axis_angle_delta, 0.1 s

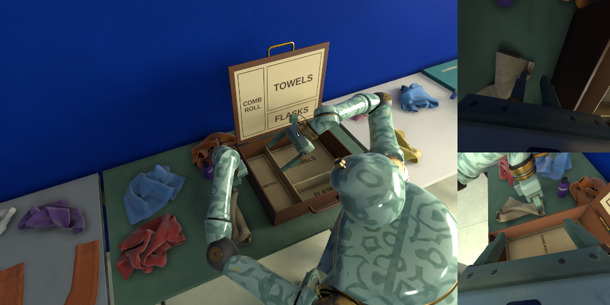R 464 -163 201, 50 59 -64, 76 -65 0, 110. L 582 -57 71, 1 -23 -97, -56 -81 18, 26. Base. Camera 252 423 924, 39 -53 -75, -84 -55 -5

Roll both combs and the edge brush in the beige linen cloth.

right position: 0.0 0.0 0.0
left position: -0.6 2.5 0.9; rotation: 0.99 -0.12 -0.02 2.4; gripper: 2.8
base: 0.0 0.0 0.0
